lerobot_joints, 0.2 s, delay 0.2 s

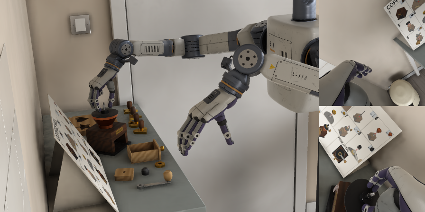R joints 69 55 -61 80 78 -62 -3, 661 -341 165, 0 0 -100, 91 41 0, 35, tips 15 23 124, 24 73 125, 7 71 125, -10 42 57, -22 41 51. L joints 72 82 -55 117 75 -76 35, 501 382 271, 0 0 -100, -100 0 0, 96, tips 15 12 123, 21 -106 124, 4 -106 125, -13 -107 122, -28 -104 102. Torso joints 682. Camera 842 1465 747, -20 -93 -31, -97 23 -6
{"right_j1.pos": 68.7, "right_j2.pos": 55.0, "right_j3.pos": -60.9, "right_j4.pos": 80.4, "right_j5.pos": 78.2, "right_j6.pos": -61.7, "right_j7.pos": -3.4, "right_grip.pos": 36, "right_thumb_x.pos": 14.9, "right_thumb_y.pos": 22.6, "right_thumb_z.pos": 124.1, "right_index_x.pos": 24.2, "right_index_y.pos": 73.0, "right_index_z.pos": 125.4, "right_middle_x.pos": 6.5, "right_middle_y.pos": 71.5, "right_middle_z.pos": 125.0, "right_ring_x.pos": -9.9, "right_ring_y.pos": 42.4, "right_ring_z.pos": 57.0, "right_little_x.pos": -22.1, "right_little_y.pos": 41.3, "right_little_z.pos": 51.4, "left_j1.pos": 72.3, "left_j2.pos": 81.6, "left_j3.pos": -55.1, "left_j4.pos": 117.2, "left_j5.pos": 74.6, "left_j6.pos": -76.0, "left_j7.pos": 35.2, "left_grip.pos": 100, "left_thumb_x.pos": 15.0, "left_thumb_y.pos": 12.0, "left_thumb_z.pos": 123.1, "left_index_x.pos": 21.1, "left_index_y.pos": -105.6, "left_index_z.pos": 124.2, "left_middle_x.pos": 4.0, "left_middle_y.pos": -106.2, "left_middle_z.pos": 125.3, "left_ring_x.pos": -12.6, "left_ring_y.pos": -106.9, "left_ring_z.pos": 121.5, "left_little_x.pos": -28.1, "left_little_y.pos": -104.4, "left_little_z.pos": 102.2, "t1.pos": 681.5}

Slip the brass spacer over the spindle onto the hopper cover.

{"right_j1.pos": 71.0, "right_j2.pos": 56.3, "right_j3.pos": -61.6, "right_j4.pos": 91.4, "right_j5.pos": 76.4, "right_j6.pos": -65.5, "right_j7.pos": 5.3, "right_grip.pos": 47, "right_thumb_x.pos": 15.0, "right_thumb_y.pos": 16.9, "right_thumb_z.pos": 124.0, "right_index_x.pos": 24.2, "right_index_y.pos": 76.6, "right_index_z.pos": 125.6, "right_middle_x.pos": 6.5, "right_middle_y.pos": 77.2, "right_middle_z.pos": 125.0, "right_ring_x.pos": -9.9, "right_ring_y.pos": 40.4, "right_ring_z.pos": 64.1, "right_little_x.pos": -21.4, "right_little_y.pos": 39.9, "right_little_z.pos": 58.1, "left_j1.pos": 72.2, "left_j2.pos": 81.6, "left_j3.pos": -55.2, "left_j4.pos": 117.3, "left_j5.pos": 74.5, "left_j6.pos": -75.9, "left_j7.pos": 35.3, "left_grip.pos": 100, "left_thumb_x.pos": 15.0, "left_thumb_y.pos": 12.0, "left_thumb_z.pos": 123.1, "left_index_x.pos": 21.1, "left_index_y.pos": -105.6, "left_index_z.pos": 124.2, "left_middle_x.pos": 4.0, "left_middle_y.pos": -106.2, "left_middle_z.pos": 125.3, "left_ring_x.pos": -12.6, "left_ring_y.pos": -106.9, "left_ring_z.pos": 121.5, "left_little_x.pos": -28.2, "left_little_y.pos": -104.4, "left_little_z.pos": 102.2, "t1.pos": 682.8}
